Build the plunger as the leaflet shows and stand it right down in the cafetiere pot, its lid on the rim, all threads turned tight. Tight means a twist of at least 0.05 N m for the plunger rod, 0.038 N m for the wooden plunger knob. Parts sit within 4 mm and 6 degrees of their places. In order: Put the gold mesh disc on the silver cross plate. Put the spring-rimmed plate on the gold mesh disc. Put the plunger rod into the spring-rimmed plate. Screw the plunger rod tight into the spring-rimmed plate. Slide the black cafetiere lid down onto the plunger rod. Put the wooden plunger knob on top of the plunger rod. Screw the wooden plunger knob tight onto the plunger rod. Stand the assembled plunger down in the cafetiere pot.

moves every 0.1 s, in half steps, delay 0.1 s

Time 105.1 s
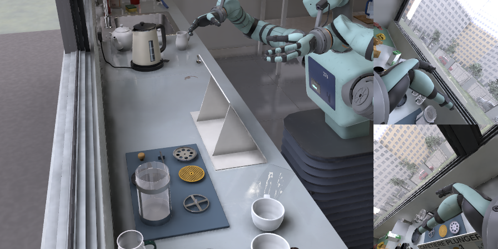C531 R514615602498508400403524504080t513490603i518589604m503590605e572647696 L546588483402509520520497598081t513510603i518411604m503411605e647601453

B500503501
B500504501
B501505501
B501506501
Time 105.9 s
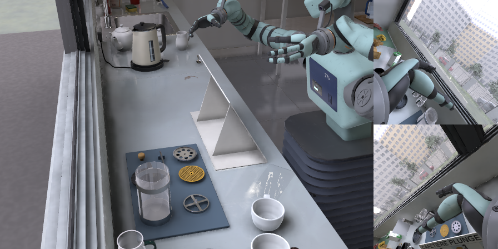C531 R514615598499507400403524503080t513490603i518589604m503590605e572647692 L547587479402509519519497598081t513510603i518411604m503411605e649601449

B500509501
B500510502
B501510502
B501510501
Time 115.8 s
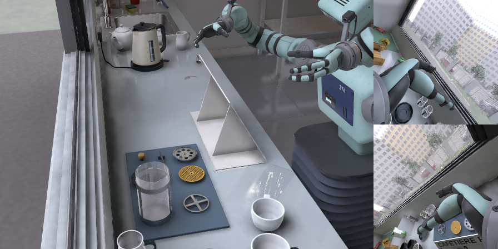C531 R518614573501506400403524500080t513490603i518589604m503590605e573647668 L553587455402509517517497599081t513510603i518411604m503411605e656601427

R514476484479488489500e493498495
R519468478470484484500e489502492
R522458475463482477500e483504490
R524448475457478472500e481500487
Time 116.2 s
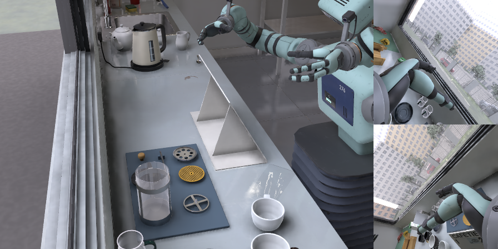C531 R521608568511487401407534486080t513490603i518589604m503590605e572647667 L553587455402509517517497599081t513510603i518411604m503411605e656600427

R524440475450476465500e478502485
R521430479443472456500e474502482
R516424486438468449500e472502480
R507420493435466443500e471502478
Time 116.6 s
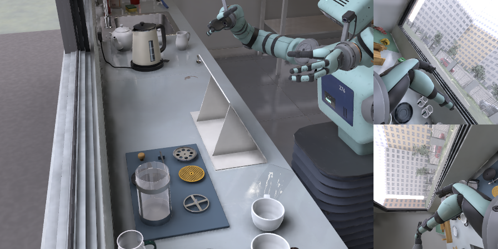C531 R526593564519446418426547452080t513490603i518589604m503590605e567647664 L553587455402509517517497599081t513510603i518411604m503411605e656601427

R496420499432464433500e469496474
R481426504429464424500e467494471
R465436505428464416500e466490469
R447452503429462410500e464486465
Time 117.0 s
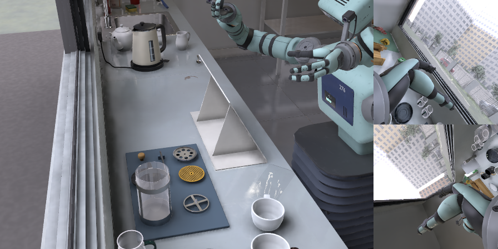C531 R522575565494408461470539413080t513490603i518589604m503590605e561645658 L553587455402509517517497599081t513510603i518411604m503411605e656600427

R432472497432464404500e465482463
R425494488435466399500
R425520476442470393500
R433540461446474390500e469462458
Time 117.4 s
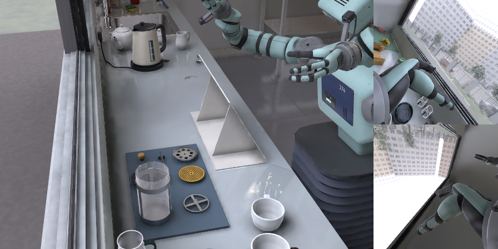C531 R504572564433426496511495401080t513490603i518589604m503590605e553641650 L553587455402509517517497599081t513510603i518411604m503411605e656600427

R445558446450478388500e472452456
R464570437456484389500e473446448
R483578433462492388500e475444444
R498584437470500391500e481442445
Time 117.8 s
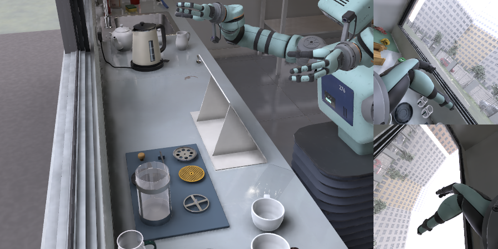C531 R491589552400501498501452412080t513490603i518589604m503590605e546632640 L553587455402509517517497599081t513510603i518411604m503411605e656600427

R511590449476508394500e487442446
R519590464481516399500e492444451
R527586479489524404500e496450457
R533576492492530408500e501454462 Le496500499
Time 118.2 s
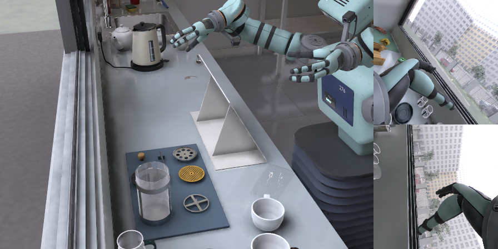C531 R494612542430571500454455424080t513490603i518589604m503590605e543620629 L553587455402509517517497599081t513510603i518411604m503411605e656600427

R538562503495536417500e504456466
R545548508498538425500
R549534511501536432500
R549522513504534440500
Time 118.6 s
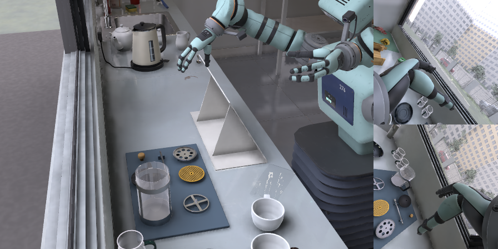C531 R505626543485598509418493444080t513490603i518589604m503590605e544610621 L553587455402509517517497599081t513510603i518411604m503411605e656600427

R547508510505532448500
R543500510506530454500e507474475
R539494509507528463500e507478477
R535488509506524469500e508480483
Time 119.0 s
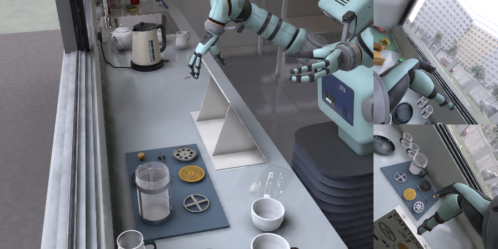C531 R515629545526596512410528466080t513490603i518589604m503590605e546603616 L553587455402509517517497599081t513510603i518411604m503411605e656601427

R529484508503520474500e508482487
R526486505503516478500e506486487
R520490505504512482500e504490486
R514490504504508488500e503492490
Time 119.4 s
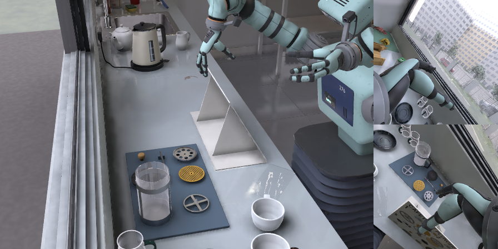C531 R522626546545589510413546480080t513490603i518589604m503590605e548599614 L554587455402509517517497599081t513510603i518411604m503411605e656601427

R510492503501506494500
hold
hold
hold
hold
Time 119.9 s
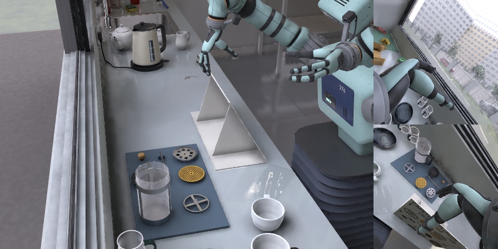C531 R523625546549587509415550484080t513490603i518589604m503590605e549597613 L553587455402509517517497599081t513510603i518411604m503411605e656601427

hold
R504496503
R505494505
R503496504
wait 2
R502500502m500499500
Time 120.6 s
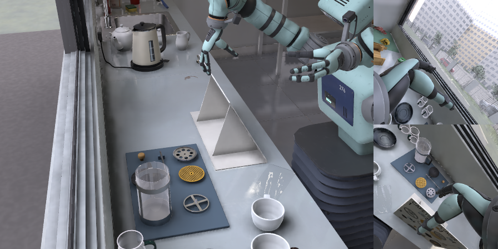C531 R524625546549587509415550484080t513490603i518589604m503590605e549597613 L553587455402509517517497599081t513510603i518411604m503411605e656601427

R504514503t500506501i500494501m500494500
R506530503t500511501i500489501m500488500
R507550505t500511501i500488501m500488500
R509566505t500512500i500489500m500488500
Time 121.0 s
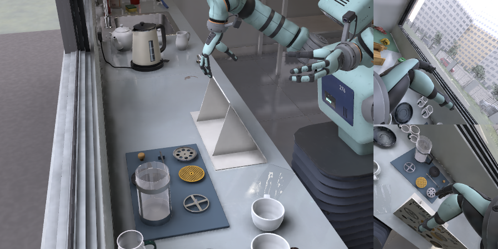C531 R524629546549587509415549484076t513495604i518583605m503584605e548599614 L553587455402509517517497599081t513510603i518411604m503411605e656601427

R510572503t500512500i500489500m500488500
R510572503t500512500i500489500m500488500
R514560504t500503500i500499500m500499500e484540512
R515546506t500509499i500495499m500498499
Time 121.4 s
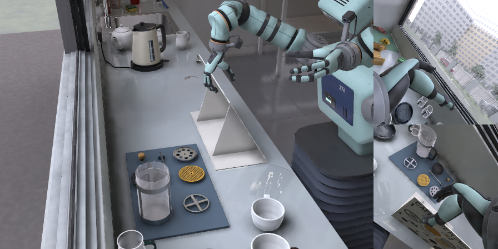C531 R526645547549587509415550483047t513509605i518569606m503569605e545607618 L553587455402509517517497599081t513510603i518411604m503411605e656601427

R517538506t500503500i500496500m500497500
R520534505t500503500m500495500
R520528505t500506500i500496500m500497500
R516524504t500501500i500499500
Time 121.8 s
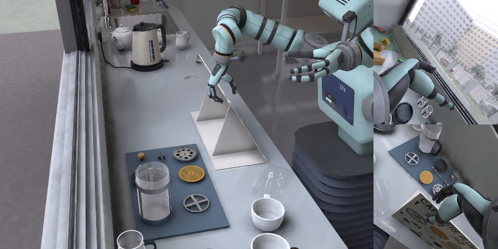C531 R529655548548587509415549483037t513515604i518564605m504565605e543612621 L553587455402509517517497599081t513510603i518411604m503411605e656600427

R510512503
Ri500501500
hold
Rt500502500i500497500m500498500
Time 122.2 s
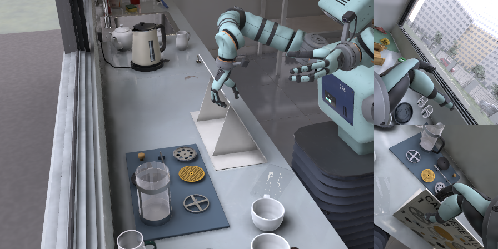C531 R531658548549587509415549483035t513516604i518563605m504564605e543614622 L553587455402509517517497599081t513510603i518411604m503411605e656600427

Rt500505500i500495500m500496500
Ri500495500m500496500
Rt500504500i500495500m500496500
Rt500504500i500495500m500496500
Rt500504500i500495500m500496500
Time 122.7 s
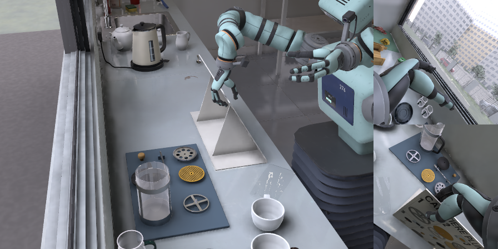C531 R531658548549587509415550483026t513520604i518558605m504560605e543614622 L553587455402509517517497599081t513510603i518411604m503411605e656600427

Rt500504500i500495500m500496500
Rt500504500i500495500m500496500
Rt500504500i500494500m500496500
Rt500504500i500494500m500496500
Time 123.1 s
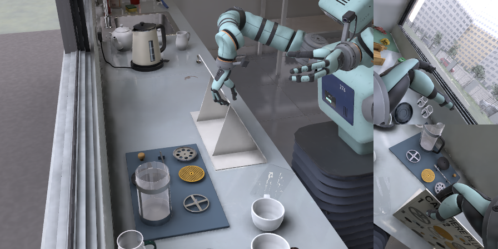C531 R531658548549587509415550483016t513525605i518552606m504555605e543614622 L553587455402509517517497599081t513510603i518411604m503411605e656600427

Rt500505500i500500499m500496500
Rt500505500i500501499m500496500
Rt500505500m500496500
Rt500505500m500496500
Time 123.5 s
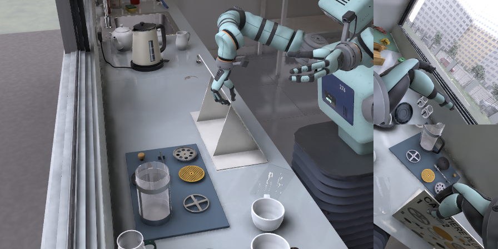C531 R531658548549587509415550483007t513530605i518549605m504550605e543614622 L553587455402509517517497599081t513510603i518411604m503411605e656600427

Rt499505500i500501500m500499500
Rt500502500
Rt500506498i500496499m500498499
Rt501513494i499491497m500495498
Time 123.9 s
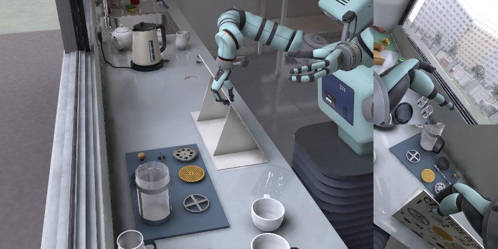C531 R531658548549587509415550483003t513534605i518551605m504548605e543614622 L553587455402509517517497599081t513510603i518411604m503411605e656600427

Rt502518491i499488496m500493497
Rt502516492
Rt502516492i500490496m500492496
R501496504t502516493i500490496
R500496512
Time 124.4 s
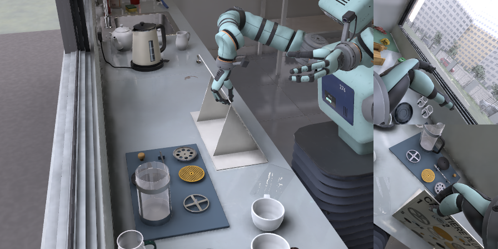C531 R531658548549587509415550483000t513537603i517547604m503547605e543614622 L553587455402509517517497599081t513510603i518411604m503411605e656600427

R499498524m501493497
R495498540
R493496552
R491496567
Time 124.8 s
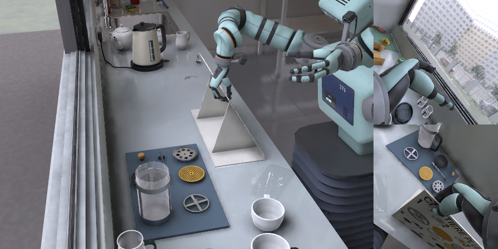C531 R530658554549587509415549483000t513536604i518547604m503547605e544614627 L553587455402509517517497599081t513510603i518411604m503411605e656600427

R488496579
R487496585
R486498587
R486498589
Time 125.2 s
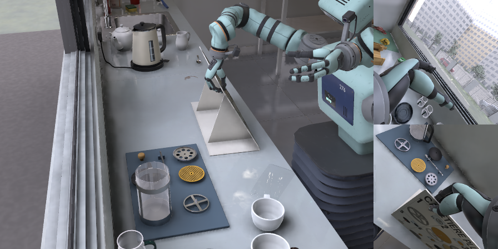C531 R527658572549587509415549483000t513537604i518547604m503547605e551615640 L553587455402509517517497598081t513510603i518411604m503411605e656600427

R486496589
R484496589
R484498591
R486498589
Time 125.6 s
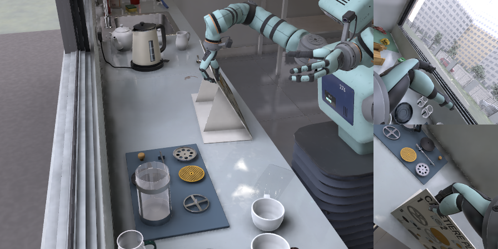C531 R523658591549587508415550483000t514536604i518547604m503546605e560617653 L553587455402509517517497598081t513510603i518411604m503411605e656600427

R486496589502500500500
R486496589
R486498589
R486498587
